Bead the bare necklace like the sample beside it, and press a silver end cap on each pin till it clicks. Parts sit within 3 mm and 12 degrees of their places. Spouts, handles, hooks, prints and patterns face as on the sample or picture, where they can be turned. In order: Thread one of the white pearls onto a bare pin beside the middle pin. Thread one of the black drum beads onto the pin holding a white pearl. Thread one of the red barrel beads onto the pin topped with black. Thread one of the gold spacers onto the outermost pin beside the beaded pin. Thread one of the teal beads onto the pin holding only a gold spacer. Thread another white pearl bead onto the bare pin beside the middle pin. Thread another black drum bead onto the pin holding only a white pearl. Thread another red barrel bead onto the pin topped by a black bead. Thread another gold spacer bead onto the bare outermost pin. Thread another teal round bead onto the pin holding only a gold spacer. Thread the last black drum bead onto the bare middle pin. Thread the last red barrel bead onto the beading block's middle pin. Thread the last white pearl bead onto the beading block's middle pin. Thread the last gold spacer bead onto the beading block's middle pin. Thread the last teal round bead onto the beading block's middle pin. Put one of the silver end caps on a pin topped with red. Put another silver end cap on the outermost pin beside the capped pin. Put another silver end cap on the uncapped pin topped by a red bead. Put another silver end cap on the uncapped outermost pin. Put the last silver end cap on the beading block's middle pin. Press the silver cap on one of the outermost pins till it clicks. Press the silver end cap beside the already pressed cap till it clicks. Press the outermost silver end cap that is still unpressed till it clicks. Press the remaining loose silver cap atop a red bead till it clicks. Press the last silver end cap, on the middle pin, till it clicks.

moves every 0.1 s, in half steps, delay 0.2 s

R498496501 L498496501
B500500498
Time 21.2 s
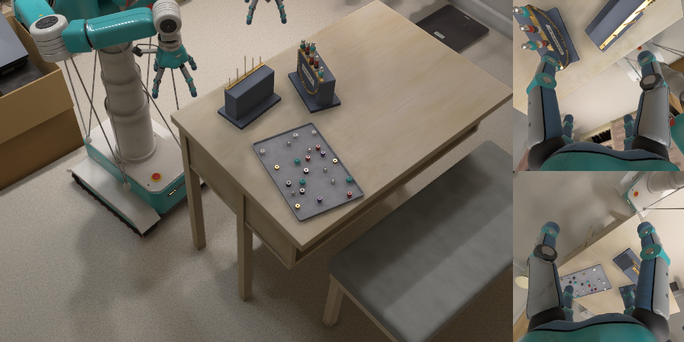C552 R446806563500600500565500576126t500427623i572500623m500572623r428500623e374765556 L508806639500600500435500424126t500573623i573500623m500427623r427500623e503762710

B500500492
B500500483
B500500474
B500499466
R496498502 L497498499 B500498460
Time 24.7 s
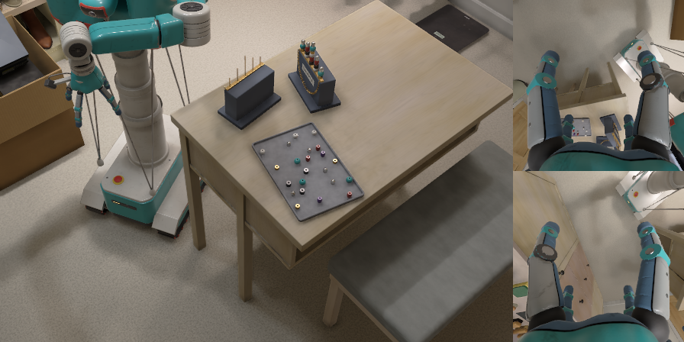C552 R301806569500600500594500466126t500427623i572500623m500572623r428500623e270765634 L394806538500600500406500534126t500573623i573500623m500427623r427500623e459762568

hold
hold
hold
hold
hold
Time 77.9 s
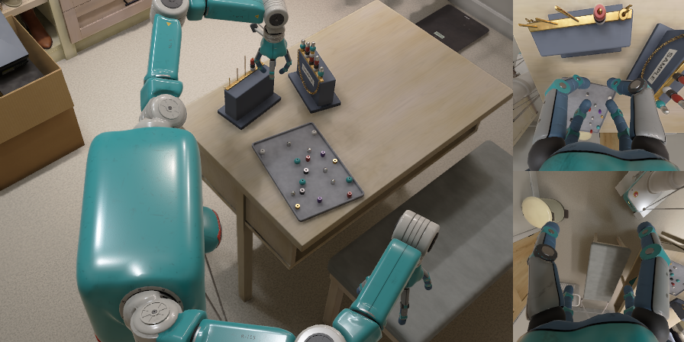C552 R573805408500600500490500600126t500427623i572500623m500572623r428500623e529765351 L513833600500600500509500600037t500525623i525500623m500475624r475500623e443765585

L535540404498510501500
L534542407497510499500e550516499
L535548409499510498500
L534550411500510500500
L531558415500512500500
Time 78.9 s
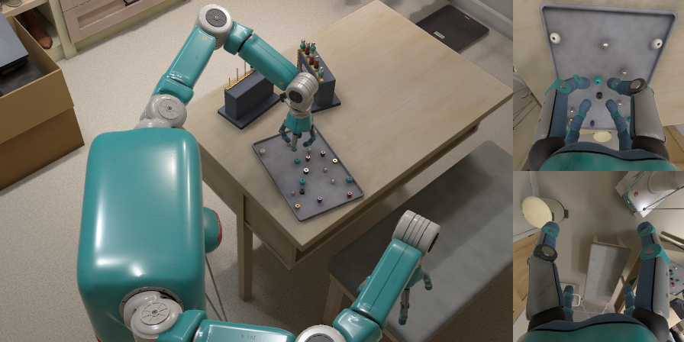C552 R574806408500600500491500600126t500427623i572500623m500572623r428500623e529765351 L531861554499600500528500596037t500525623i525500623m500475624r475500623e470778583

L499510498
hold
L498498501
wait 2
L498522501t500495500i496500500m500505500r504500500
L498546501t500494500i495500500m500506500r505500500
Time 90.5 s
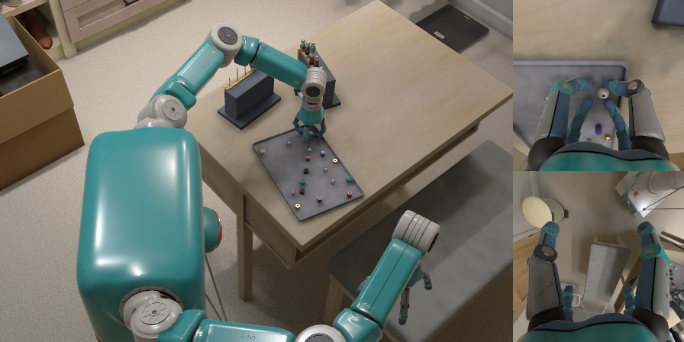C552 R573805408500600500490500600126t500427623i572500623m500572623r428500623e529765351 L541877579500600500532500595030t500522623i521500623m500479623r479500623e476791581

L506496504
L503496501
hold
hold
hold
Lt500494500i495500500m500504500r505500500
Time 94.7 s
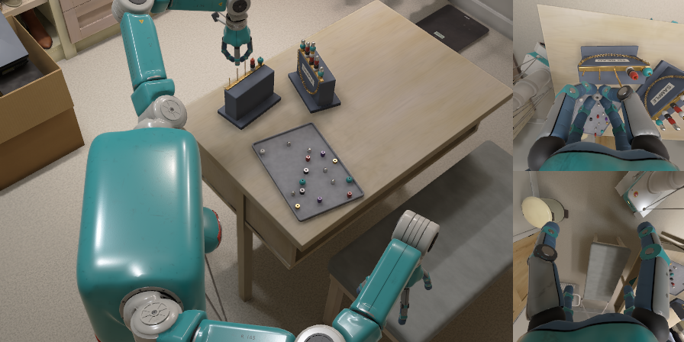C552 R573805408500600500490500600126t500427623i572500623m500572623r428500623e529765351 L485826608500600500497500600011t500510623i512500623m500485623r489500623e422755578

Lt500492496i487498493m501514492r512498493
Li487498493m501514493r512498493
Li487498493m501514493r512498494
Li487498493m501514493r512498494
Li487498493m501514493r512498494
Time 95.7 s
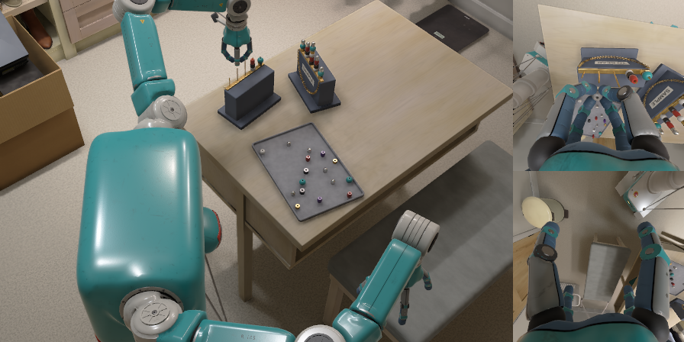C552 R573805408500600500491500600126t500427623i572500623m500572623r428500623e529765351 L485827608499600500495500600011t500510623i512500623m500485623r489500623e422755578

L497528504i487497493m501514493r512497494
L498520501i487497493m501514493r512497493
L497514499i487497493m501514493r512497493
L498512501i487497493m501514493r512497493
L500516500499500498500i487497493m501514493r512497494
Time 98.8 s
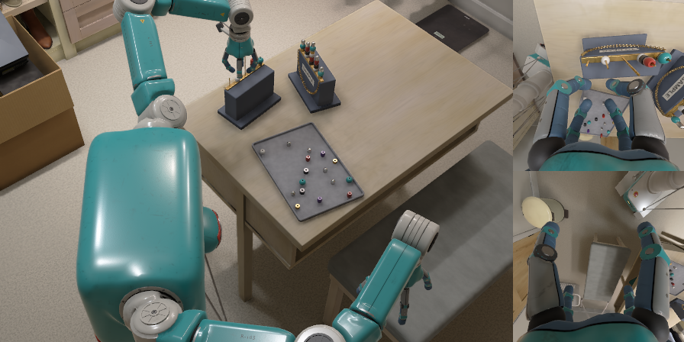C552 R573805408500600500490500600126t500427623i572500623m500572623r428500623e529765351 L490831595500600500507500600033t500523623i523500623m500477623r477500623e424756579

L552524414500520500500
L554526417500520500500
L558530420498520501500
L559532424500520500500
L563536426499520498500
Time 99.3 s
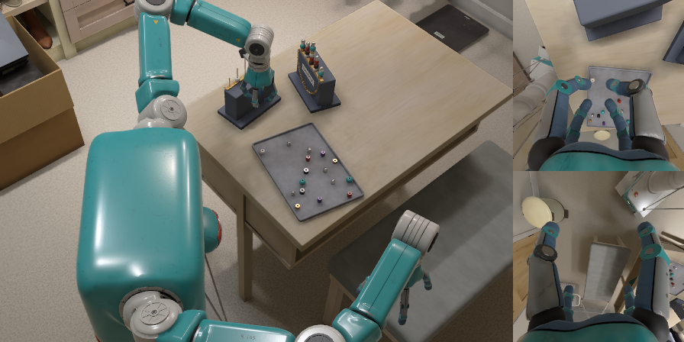C552 R573805408500600500490500600126t500427623i572500623m500572623r428500623e529765351 L503837574500600501525500597033t500523623i523500623m500477623r477500623e435761583

L566538429499520498500
L569542435500520500500e596548497
L567544440500520500500e595542486
L569550444499522498500e592546479
L567556449499522498500e586550475
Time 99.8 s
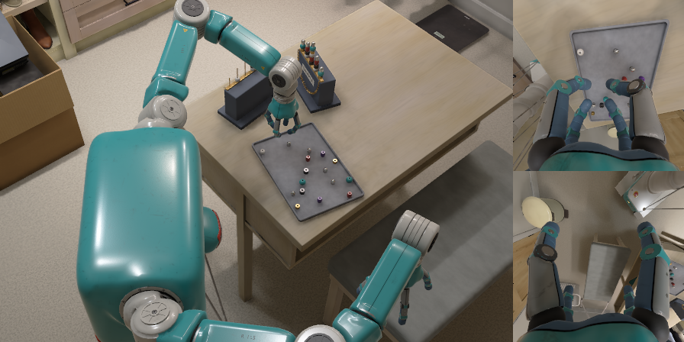C552 R573805408500600500490500600126t500427623i572500623m500572623r428500623e529765351 L521848555499600500542500591033t500523623i523500623m500477623r477500623e459774586

L553556462499520498500e567548478
L538554473501520497500
L518542487502516499500
L506524495500510500500
L500510500500506500500
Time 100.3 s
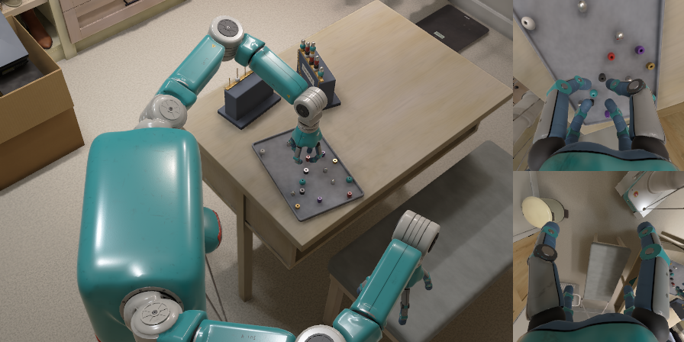C552 R573806408500600500491500600126t500427623i572500623m500572623r428500623e529765351 L537863543500600500559500581033t500523623i523500623m500477623r477500623e479786580

hold
hold
hold
hold
L500522500t500494500i495500500m500505500r505500500
L500546500
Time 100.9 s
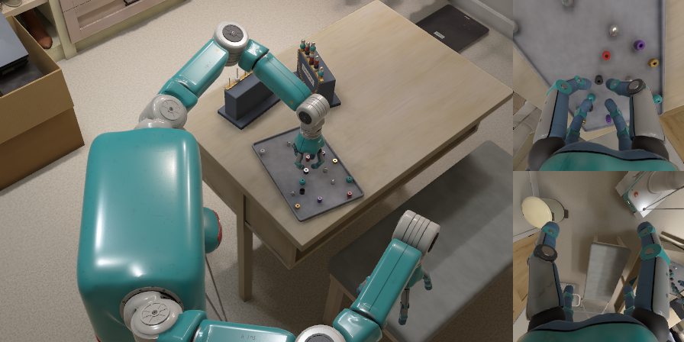C552 R573805408500600500490500600126t500427623i572500623m500572623r428500623e529765351 L538867542500600500564500577033t500523623i523500623m500477623r477500623e481788579

L498548501t500494500i495500500m500505500
L498534501t500494500i495500500m500505500r505500500
L498518501t500495500i495500500m500505500r505500500
L497506499t500494500i495500500m500505500r505500500
L497500499t500494500i495500500m500505500r505500500
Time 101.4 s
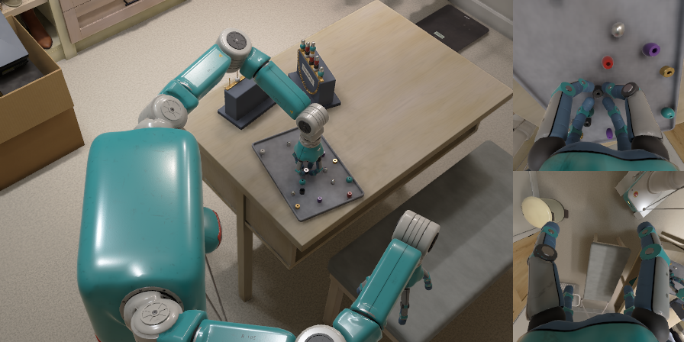C552 R573805408500600500490500600126t500427623i572500623m500572623r428500623e529765351 L538876542500600500564500577019t500515623i517500623m500483623r483500623e482793578

Lt500494500i495500500m500505500r505500500
Lt500500499i498500500m500500499r505500500
Lt500496497i495500497m500506497r505500497
Lt500492495i490500494m500511494r509500494
L500494500t500489494i485500492m500516492r513500492
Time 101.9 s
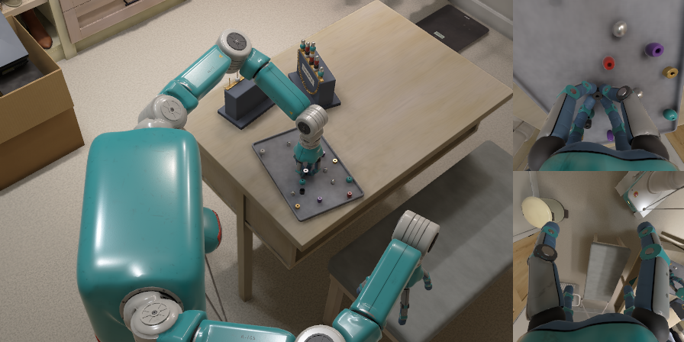C552 R573805408500600500490500600126t500427623i572500623m500572623r428500623e529765351 L538877542500600500564500577013t500511624i513500624m500485624r488500624e482793578

L500482500i486500493
L498466501499498498500i487500493m500514493
L490446502499492498500
L482428508500486500500t500490495
L465418521500482500500
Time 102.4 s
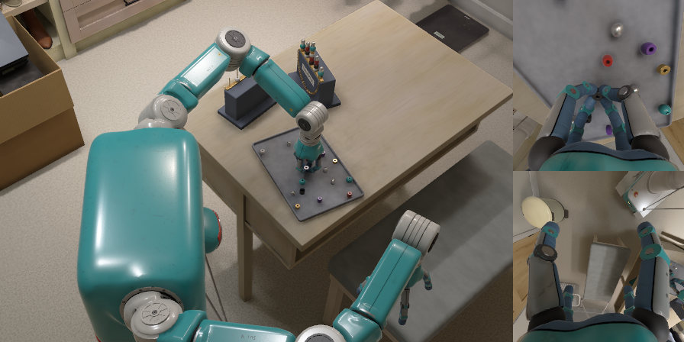C552 R574806408500600500490500600126t500427623i572500623m500572623r428500623e529765351 L538873542500600500563500578010t500510623i512500623m500487623r488500623e482792578

L445418534500480500500
L433426547500482500500
L430434553499482503500
L428440558499482503500
L430446564500482500500
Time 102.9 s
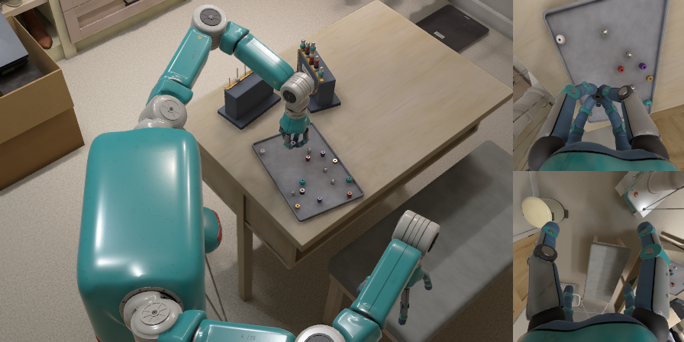C552 R573805408500600500490500600126t500427623i572500623m500572623r428500623e529765351 L524851552500600500547500588010t500510623i512500623m500487623r488500623e463776585

L430450568500482500500
L432454572500482500500
L434456577500480500500
L438458580500480500500
L440460583501482502500
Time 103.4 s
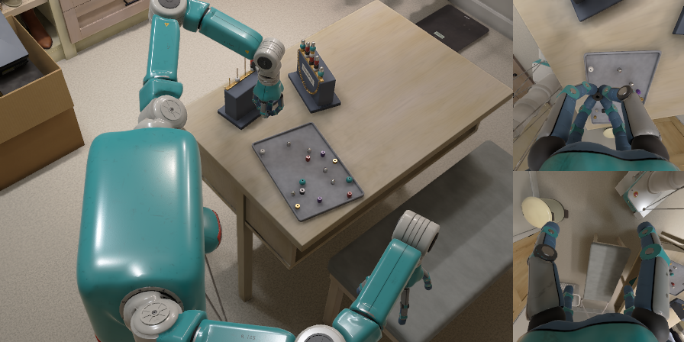C552 R573805408500600500490500600126t500427623i572500623m500572623r428500623e529765351 L507839569501600500533500594010t500510623i512500623m500487623r488500623e442765585

L442464584499482503500
L447468589498482501500e452484483
L452470591500482500500
L459476583502482499500
L468482573500480500500
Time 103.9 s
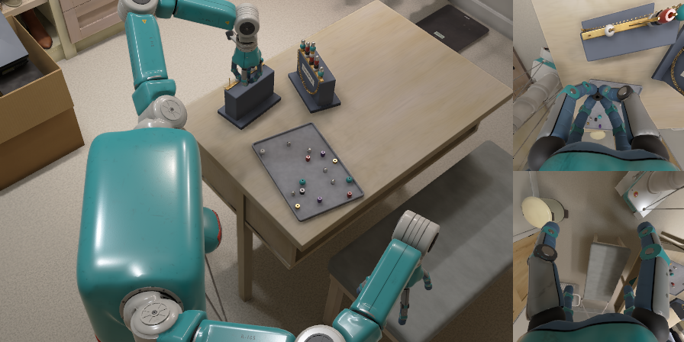C552 R573805408500600500490500600126t500427623i572500623m500572623r428500623e529765351 L492829592500600499516501599010t500510623i512500623m500487623r488500623e424756579

L480490556500480500500
L486496540501482502500
L490500522501486502500
L496500511502490499500
L499500503
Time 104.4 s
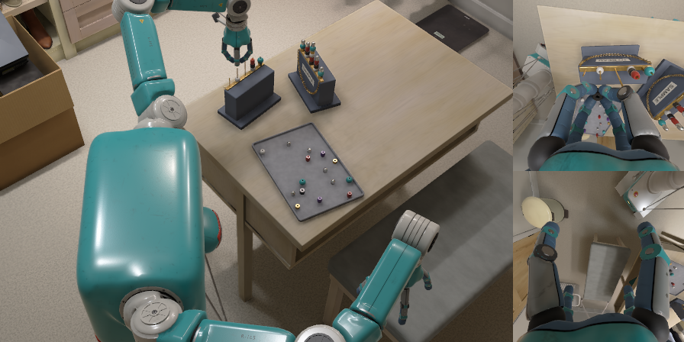C552 R573805408500600500490500600126t500427623i572500623m500572623r428500623e529765351 L485827608500600500499500600010t500510623i512500623m500487623r488500623e422755578

L500498500500498500500
hold
L500498500
hold
hold
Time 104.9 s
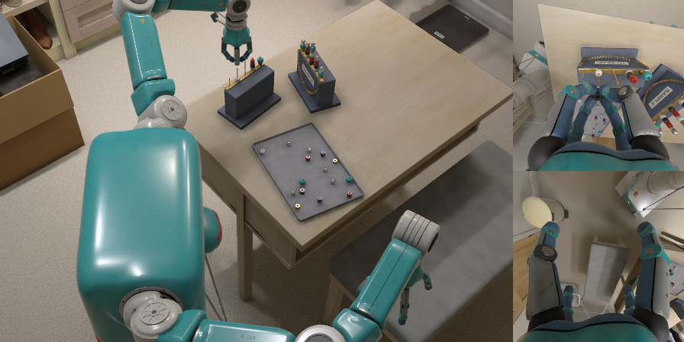C552 R573805408500600500491500600126t500427623i572500623m500572623r428500623e529765351 L485827609500600500495500600010t500510623i512500623m500487623r488500623e422755578

L498516501
L499530503
L498530501
L498520501
L497512499
L498512501
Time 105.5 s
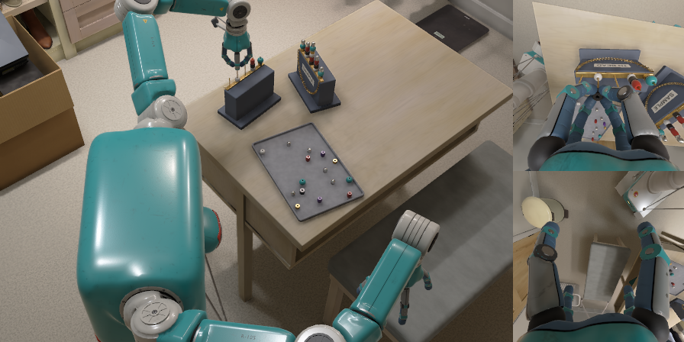C552 R573805408500600500490500600126t500427623i572500623m500572623r428500623e529765351 L485833609500600500495500600010t500510623i512500623m500487623r488500623e423756579

L500518500
L500524500
L499530498
L499532498
L497524499
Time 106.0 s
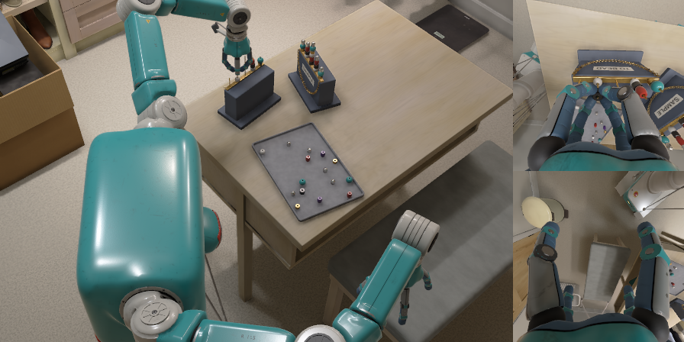C552 R573805408500600500490500600126t500427623i572500623m500572623r428500623e529765351 L485838609500600500495500600010t500510623i512500623m500487623r488500623e425756580

L499512498
hold
hold
hold
hold
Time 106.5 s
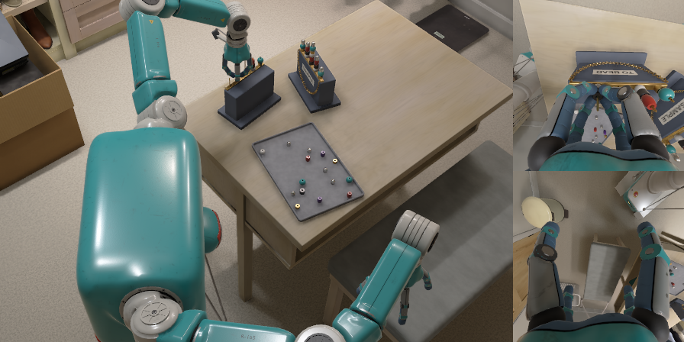C552 R573805408500600500490500600126t500427623i572500623m500572623r428500623e529765351 L485843609500600500495500600010t500510623i512500623m500487623r488500623e427757581

Lt500493496i490500494m500510495r510500495
L498500501t500498499i496500499m500504499r503500499
Lt500501500i501500500m500499500r499500500
L497496499t500502500i502500500m500498500r498500500
L497482499t500503500i503500500m500497500r497500500
L500464500t500504500i504500500m500496500r496500500
L501442497500508500500t500510500i509500500m500491500r491500500
L503434488500516500500m500494500r493500500e479494492
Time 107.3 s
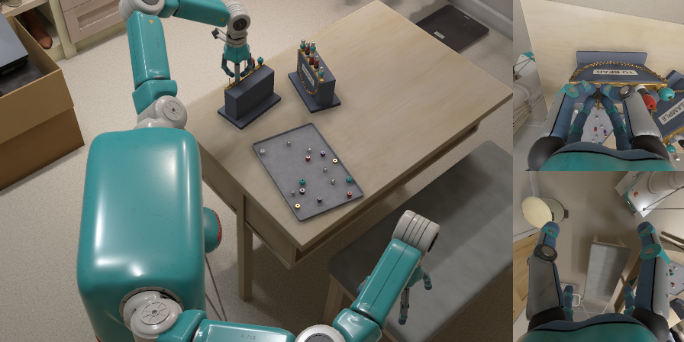C552 R573805408500600500490500600126t500427623i572500623m500572623r428500623e529765351 L485842609500600500495500600015t500513624i514500623m500484623r486500623e426757580

L517454457500520500500e485500496
L535482424500520500500
L549502411500518500500i501500500r499500500
L554514413500518500500r499500500
L556524416500520500500
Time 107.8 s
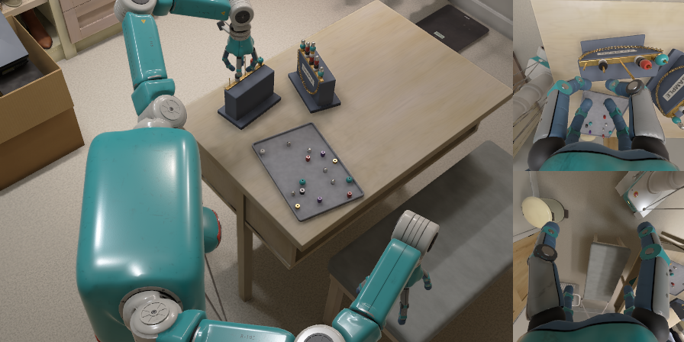C552 R573805408500600500490500600126t500427623i572500623m500572623r428500623e529765351 L489831600500600500509500600031t500522624i523500623m500478623r478500623e423756579

L559528419500520500500
L566530423499518498500
L568532428499518498500
L571536434500518500500
L572540437500520500500
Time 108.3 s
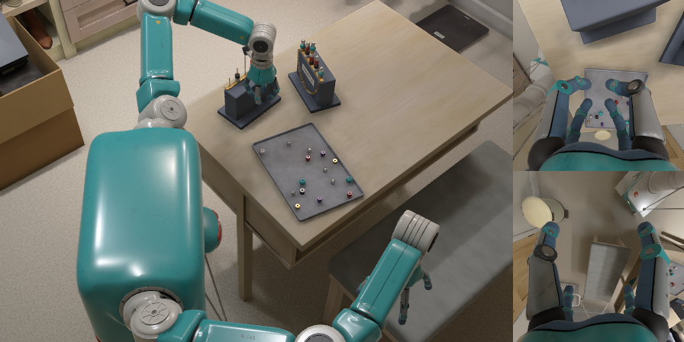C552 R573805408500600500490500600126t500427623i572500623m500572623r428500623e529765351 L506837578500600500526500597032t500523624i523500623m500478623r477500623e437762584

L574544441500520500500
L575548447499520498500e590544493
L575554454499518498500
L572558460500518500500
L554560470500520500500
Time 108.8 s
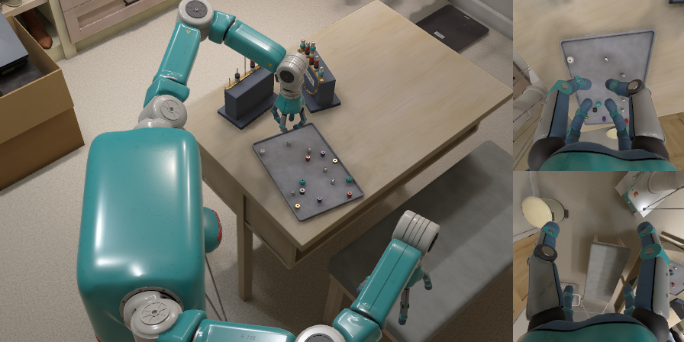C552 R573806408500600500490500600126t500427623i572500623m500572623r428500623e529765351 L526850561500600500543500590032t500523624i523500623m500477623r477500623e461775585

L539556480501518497500
L520540491501514497500
L507524497499510498500
L500510500500506500500
hold
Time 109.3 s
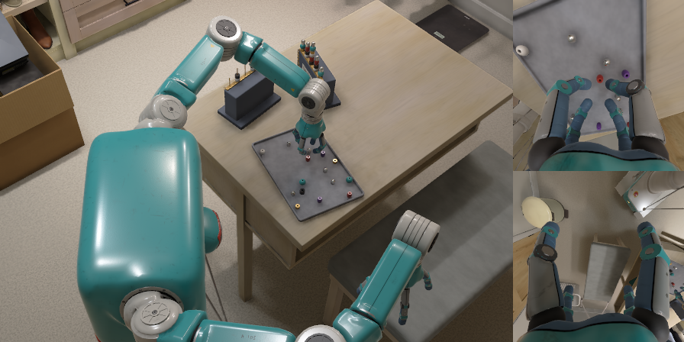C552 R573805408500600500491500600126t500427623i572500623m500572623r428500623e529765351 L539865554500600500557500582032t500523624i523500623m500477623r477500623e477786581

hold
hold
hold
L500522500t500494500i495500500m500506500r505500500
L500546500
L497548499t500494500i495500500m500506500r505500500
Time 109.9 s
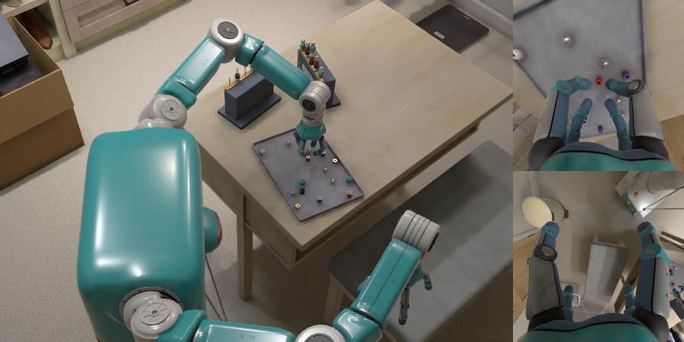C552 R573805408500600500490500600126t500427623i572500623m500572623r428500623e529765351 L540867554500600500559500581031t500522624i523500623m500478623r477500623e477787581

L497534499t500494500i494500500m500506500r505500500
L499518498t500494500i494500500m500506500r505500500
L500506500t500494500i494500500m500506500r505500500
L498500501t500494499i494500499m500507499r506500499
Lt500499499i494500500m500501499r506500500
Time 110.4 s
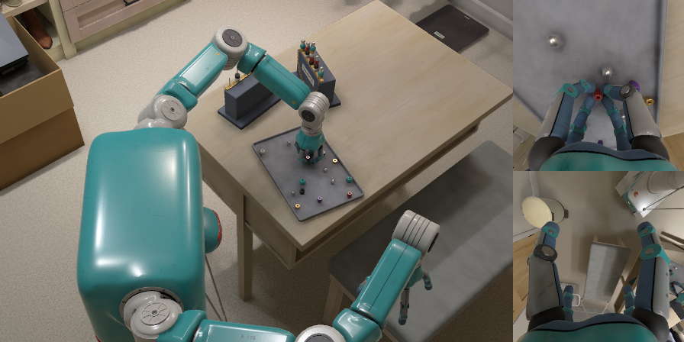C552 R573805408500600500490500600126t500427623i572500623m500572623r428500623e529765351 L540877554500600500559500581013t500512624i515500624m500486624r485500623e479792580

Lt500497498i498500499m500504498r501500499
Lt500493497i493500496m500510495r506500497
Lt500490496i488500493m500515493r511500494
L498496501t500489494i486500492m500517491r514500492
L498484501m500517491
